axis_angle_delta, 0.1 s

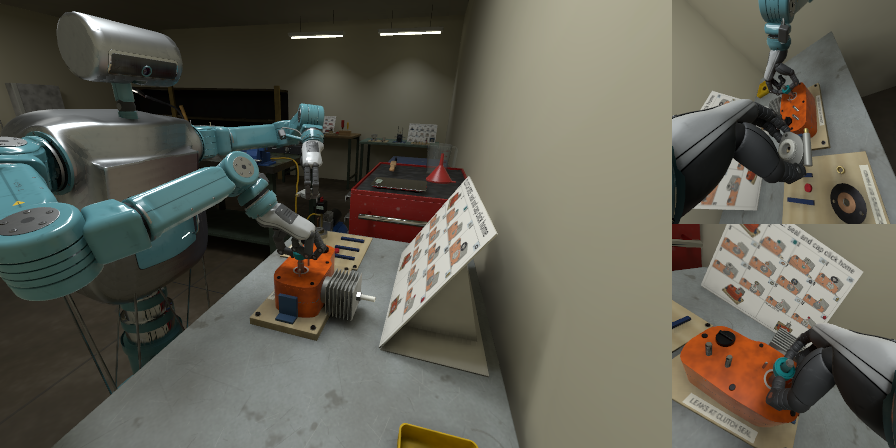R 547 -46 120, 0 23 -97, 100 -1 -1, 15, tips 17 26 107, 18 66 108, 6 45 63. L 478 184 204, 0 -1 -100, -48 88 0, 49, tips 16 -13 125, 24 -80 125, 6 -75 125. Base. Camera 779 -577 430, -26 89 -37, 96 29 3

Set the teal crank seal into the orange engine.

right position: 0.0 0.0 -1.9; rotation: -0.25 -0.96 -0.13 0.1; gripper: 0.0; thumb: 0.0 0.6 -0.2; index: 0.1 -0.9 -0.4; middle: 0.0 0.0 0.0
left position: 0.0 0.0 0.0; gripper: 3.5; thumb: 0.1 -1.1 -0.1; index: -0.1 0.5 0.0; middle: 0.0 0.5 -0.1
base: 0.0 0.0 0.0
